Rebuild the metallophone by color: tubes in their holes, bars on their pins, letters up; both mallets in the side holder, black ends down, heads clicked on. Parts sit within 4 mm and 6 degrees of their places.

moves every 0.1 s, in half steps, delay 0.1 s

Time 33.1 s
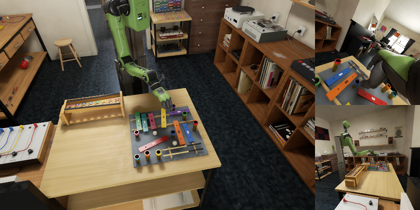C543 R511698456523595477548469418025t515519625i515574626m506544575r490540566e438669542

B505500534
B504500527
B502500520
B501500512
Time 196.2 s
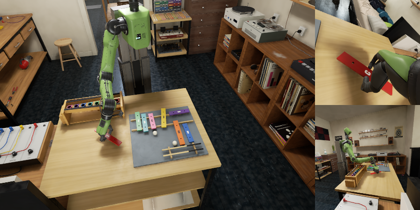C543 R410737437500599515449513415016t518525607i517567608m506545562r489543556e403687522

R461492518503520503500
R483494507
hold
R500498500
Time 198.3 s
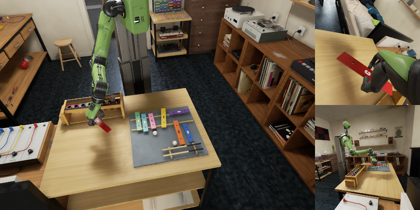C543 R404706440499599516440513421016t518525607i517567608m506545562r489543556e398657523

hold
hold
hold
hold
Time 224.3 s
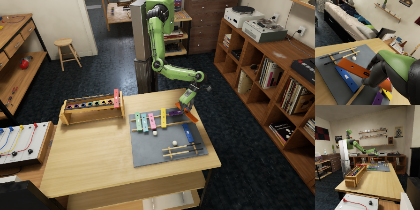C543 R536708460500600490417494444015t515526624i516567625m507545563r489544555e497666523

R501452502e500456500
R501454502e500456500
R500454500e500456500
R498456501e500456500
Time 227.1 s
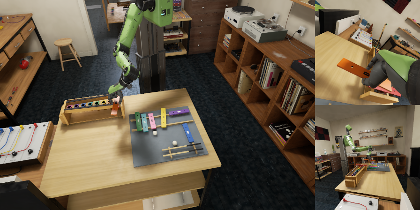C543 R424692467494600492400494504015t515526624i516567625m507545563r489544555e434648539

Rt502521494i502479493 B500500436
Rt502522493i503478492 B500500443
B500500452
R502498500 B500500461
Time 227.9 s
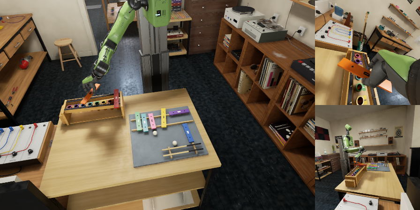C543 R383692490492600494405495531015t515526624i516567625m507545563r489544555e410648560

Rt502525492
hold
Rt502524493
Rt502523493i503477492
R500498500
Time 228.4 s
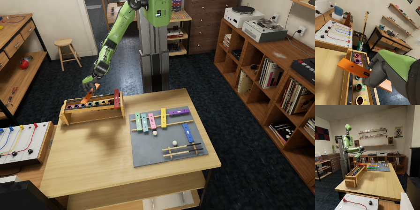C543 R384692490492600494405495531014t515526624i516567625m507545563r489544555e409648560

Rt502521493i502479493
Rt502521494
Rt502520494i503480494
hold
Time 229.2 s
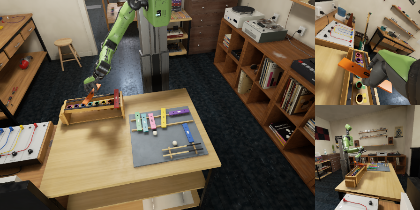C543 R386694491493600493403495525015t516526624i515567625m507545563r489544555e409650563

R557532524494468497500
R557530526495468495500
R555530526495468495500
R553532524495468493500
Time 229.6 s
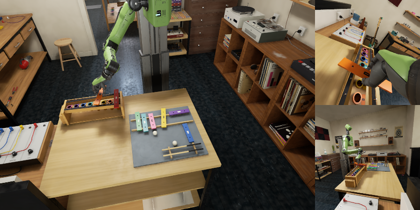C543 R398700496496599488400496502015t516526624i515567625m507545563r489544555e408655574

R546530518495474493500
R537526513495480493500
R521516507497488495500
R510508501
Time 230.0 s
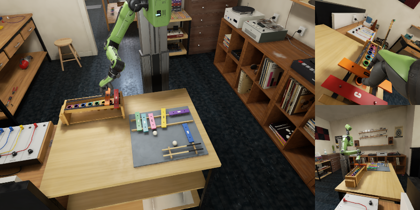C543 R407706500503599484402501483015t516526624i515567625m507545563r489544555e407658583

Rt501519495i503480494
hold
hold
R500502500498500500500
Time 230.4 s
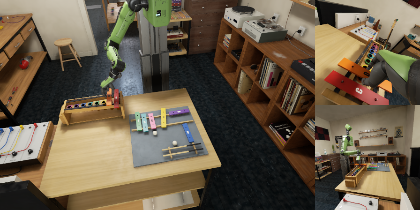C543 R408707500505599484402501481015t515526624i515567625m507545563r489544555e408659584

R498508500i503482494
R498512500498500498500t501518495
R500516500
R500518500498500498500t501519494i503481494
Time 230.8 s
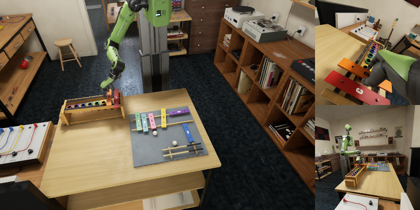C543 R408709500505598483402502481015t515526624i515567625m507545563r489544555e408659585

R500522500498500498500t501521494i503480494
R500516500500500498500t502522493i504479493
hold
hold
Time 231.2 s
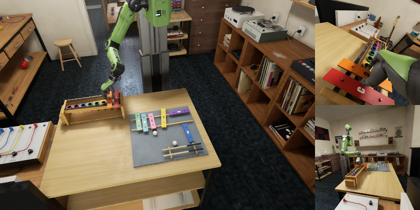C543 R408713500507598483402504481015t515526624i515567625m507545563r489544555e409660585

hold
Rt502523492i503477492
hold
Ri503476492
Rt502524492
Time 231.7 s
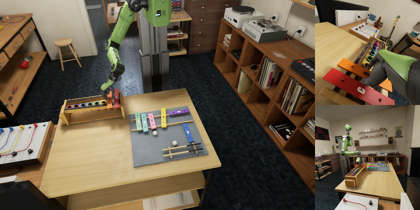C543 R408713500507598483402504481014t516527624i516567625m507545563r489544555e409660585

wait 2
Rt501515496i502485496
Rt500503500i500497500
Rt500499500i500501500
Rt500497500i500502500
Rt500497500i500503500
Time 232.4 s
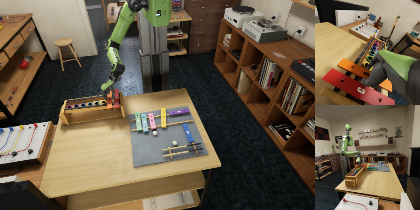C543 R408713500507598483402504481017t516525624i516570626m507545563r489544555e409660585

Rt500497500
hold
Rt500497500
R502494500t500496500i500499500
R502480500500500502500
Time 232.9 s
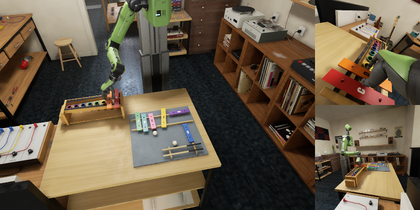C543 R408713500507598483402504481018t516525624i516572626m507545563r489544555e409660585

R500464500499504504500t500495500
R496450499499510506500t500498500
R490450497501518504500t500500501i500501499m500499505r500498504
R485468494504528503500m500499506r500499505
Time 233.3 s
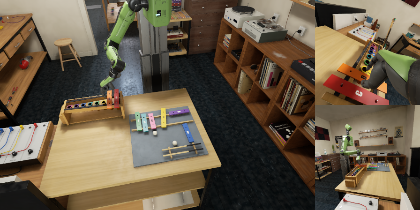C543 R407705500503598482401501486022t515520624i516571626m507545563r489544555e407658584

R483484492504532501500m500500506r500499505
R487492494504528499500i499500500m500500506r501499506
R490496497504522499500m500500506
R494498499r500499504
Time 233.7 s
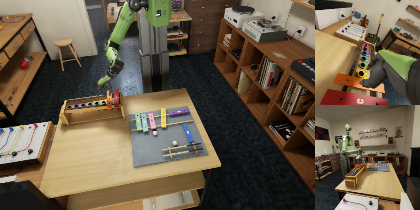C543 R404701498500599484400501507021t515521625i515572625m507544571r490541563e410657577

Rr500499502
R498498500500500500500
hold
Rr500500501 B500500502
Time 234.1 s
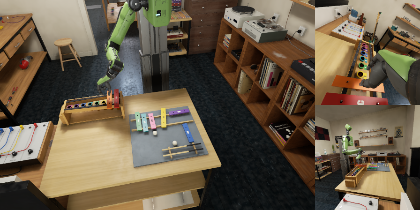C543 R404701498499599485400501510021t515521625i515572625m507544574r490540565e411657575

B500500509
B500500520
R502500500 B500500533
R504500499 B500500545
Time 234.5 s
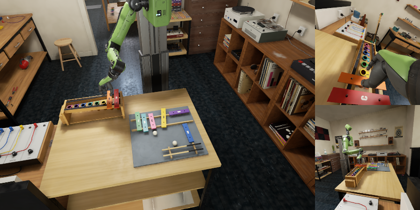C543 R409701495500599485400501506021t515521625i515572625m507544574r490540566e412657573

B500500554
B500500562
B500500569
R502498501 B500500574
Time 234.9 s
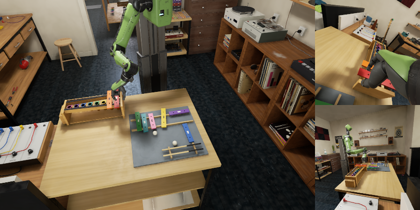C543 R434701483503599486401501489021t515521625i515572625m507544574r490540566e423657561

B500500577
B500500578
B500500577
B500500574
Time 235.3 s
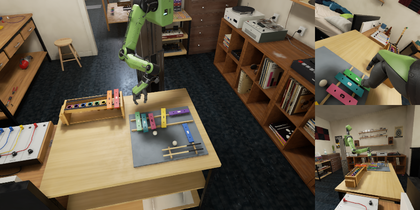C543 R470701474506599487406501466021t515521625i515572625m507544574r490540566e441657548

B500500569
B500500563
B500500555
B500500545
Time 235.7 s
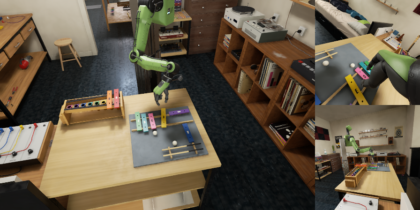C543 R502701473508599488415501448021t515521625i515572625m507544574r490540566e460657539

R499500501 B500500534
R497500500 B500500522
B500500510
R497500500
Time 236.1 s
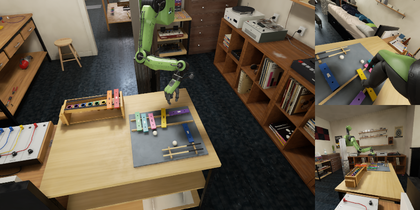C543 R516701474509599489420501440021t515521625i515572625m507544574r490540566e470657536

hold
hold
hold
R493514501503508500500t499499499i500502500
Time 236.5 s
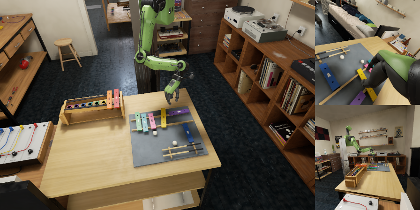C543 R516701474509599489420501440021t515521625i515572625m507544574r490540566e470657536

R484532500504518502500
R477546498507526502500t500499500
R475554498508530504500
R473558502508532504500
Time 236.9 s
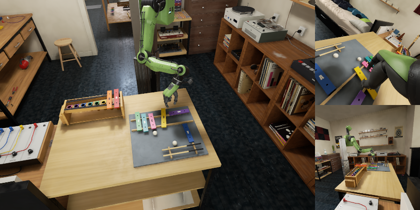C543 R512709474506599491412501453023t515520624i515574625m507544574r490540566e472658536

R471558503507532505500
R471556506505532503500
R471556509505532506500
R472554510505532506500
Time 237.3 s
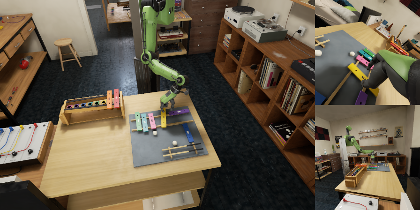C543 R506721475501600495403500475023t515520625i515574625m507544574r490540566e479659537

R475552513504532505500
R477544514502526506500
R482532513501520504500
R491516508
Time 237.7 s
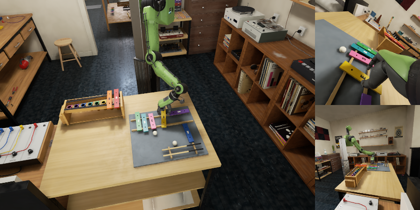C543 R501732478497600498400497497023t515520625i515574625m507544574r490540566e487659536

R497504503
R498500501500500500500
hold
R500500500
R503508497502500499500
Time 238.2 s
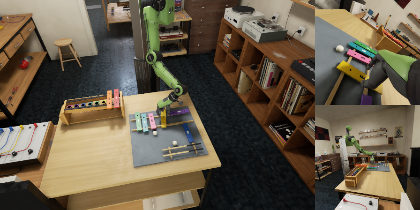C543 R500733479496600498400496499023t515520625i515574625m507544574r490540566e488659536

R505518496503500497500
R503524497502500496500
R500524500
R500516503500500497500
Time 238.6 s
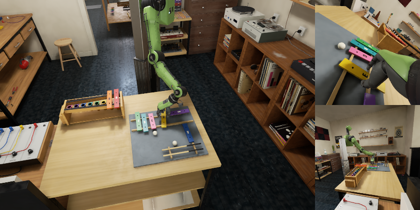C543 R500737478498600500400498499023t515520625i515574625m507544574r490540566e491658535

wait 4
R500500500
hold
R500500500
hold
hold
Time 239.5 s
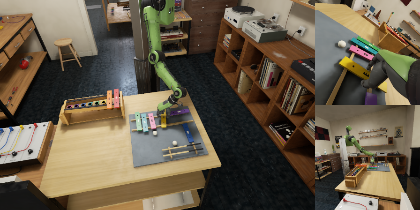C543 R500739478499600500400499499023t515520625i515574625m507544574r490540566e492658535

Rt500506500i500496500
R500500500
Rt500506500i500496500
Rt500500499i500496500
Rt500501500i500499500
Rt501516495i502485496m500500499r500500498
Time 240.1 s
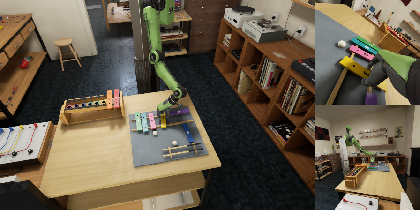C543 R500739478499600500400499499017t515525624i515570625m507544574r490540566e492658535

Rt503532489i505471490m500500497r500500497
Rt505541481i507462482
R500494500t504539482m500500497r500500497
R502484499500500503500t505538483i503463482m500500497r500500497
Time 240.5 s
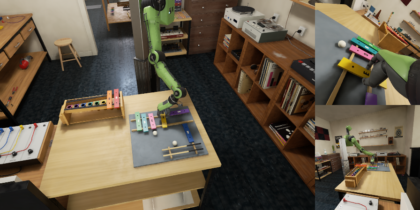C543 R500739478499600500400499499013t514528624i517568625m507544571r490540564e492658535

R503468497500498503500t506536484i506465484m500500497
R505452493501492504500t505532487i505469487m500500497r500500497
R507444489501482502500t504528490i504473490m500500497
R511444485502472499500t503525492i504476492m500500497r500501497
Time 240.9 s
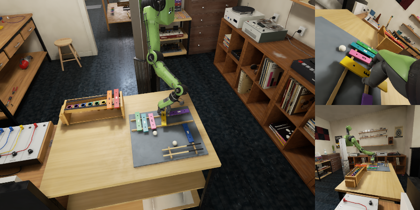C543 R501731477497600500400497495013t516528624i516568625m507544568r490540560e489658535

R513450484503468497500t502522493i502478493m500500497r500501497
R514452483503468497500t502521493i503480494m500500497
R516454484502466499500t502520494i503482495m500501498r500501498
R517454486502466499500t502519495m500501498
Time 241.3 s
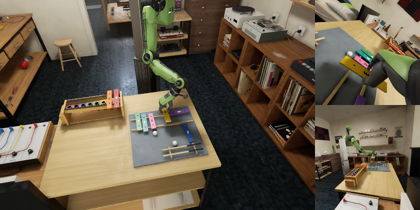C543 R504721474498600501404498472014t516527624i515568625m507544564r490541557e482658535

R515454487502466499500t501520494i503480494r500501499
R518454487500466500500t502521493
R518454490500468500500r500501500
R520456493498468501500
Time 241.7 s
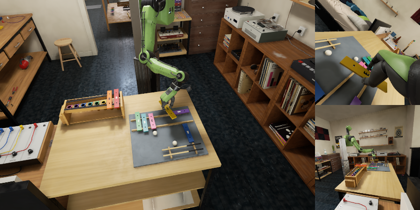C543 R508711471497600501415498448014t516527624i515568625m507545563r490543556e476657534

R518458493498468501500t502522493i504479493
R516464494500472503500
R513474497500482503500i504478493
R507488499500492500500t502524492i503476492
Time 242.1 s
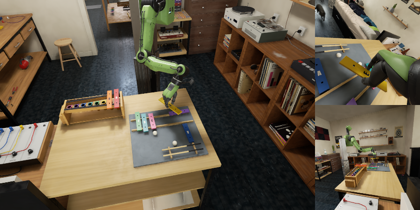C543 R511702469496600500428497431014t516528624i516568625m507545562r490543556e472655533

Rt502525491i503475491
hold
hold
hold
Rt502524492i504476492
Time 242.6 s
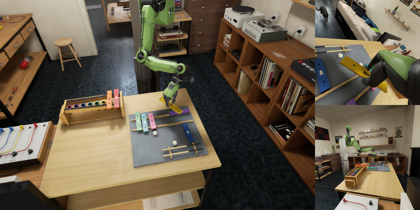C543 R512702469496600499429497430014t516528624i515568625m507545562r490543556e472655533

hold
hold
R501498502t501522493i503478493 B500500498
B500500489
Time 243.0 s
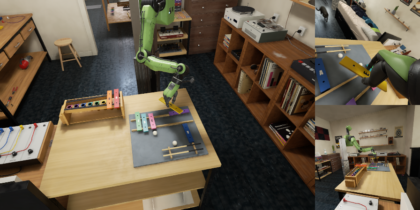C543 R512702469496600499429497430014t516528624i516568625m507545562r490543556e472655533

B500500476
R497500500t502522493 B500500463
B500500453
B500500444
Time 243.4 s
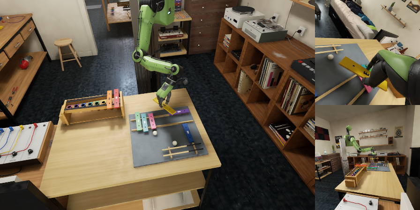C543 R499702468496600500424497436014t515527624i516568625m507545562r490543556e466655534

R499498501 B500500435
R499498501 B500500430
R499498502500500500500 B500500425
B500500423
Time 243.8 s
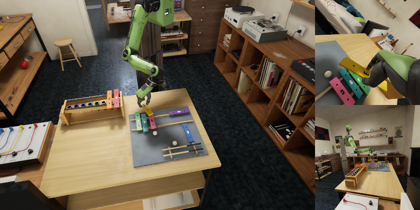C543 R466702470496600501412496452014t515527624i516568625m507545562r490543556e448655540

B500500422
B500500423
B500500427
B500500434
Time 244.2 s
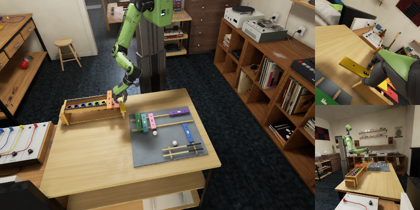C543 R429702480496600502404497473014t515527624i516568625m507545562r490543556e428655553

B500500442
B500500450
B500500461
R502498500 B500500473
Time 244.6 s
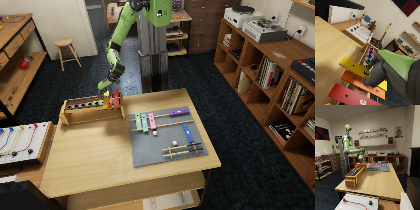C543 R404702493496600502401497490014t515527624i516568625m507545562r490543556e414655566

B500500485
R504498499
R502498498t503522493
hold
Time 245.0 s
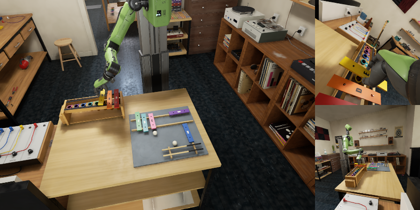C543 R399702496497600502400497494014t515527624i516568625m507545562r490543556e411655570

hold
hold
R495510505500494502500
R493520509502486502500
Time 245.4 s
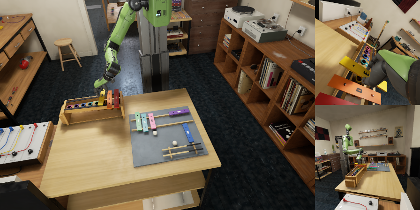C543 R399702496497600502400497493014t516527624i516568625m507545562r490543556e411655570

R492524511502484502500
R492520511500486502500
R495512507
R500504502500498500500
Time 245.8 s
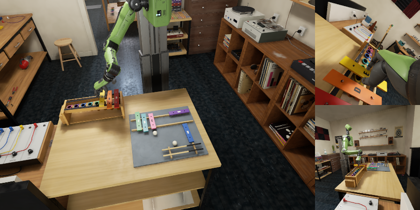C543 R397707498495600503402495483014t516527624i516568625m507545562r490543556e409656574

hold
hold
hold
hold
R500498502
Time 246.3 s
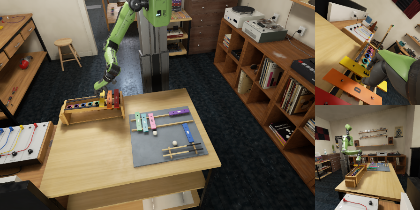C543 R397707498495600503402495483014t516527624i516568625m507545562r490543556e409656575

hold
R498498500
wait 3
R502502500502500500500
R502506500502498498500
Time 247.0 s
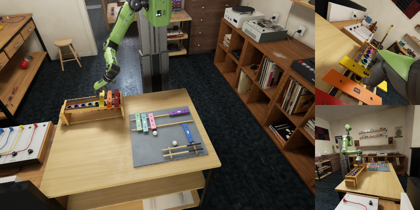C543 R397707498495600503402495483014t516527624i516568625m507545562r490543556e408655575

R502510500502498498500
R502512500
R502516500498500498500
R500520502496500497500
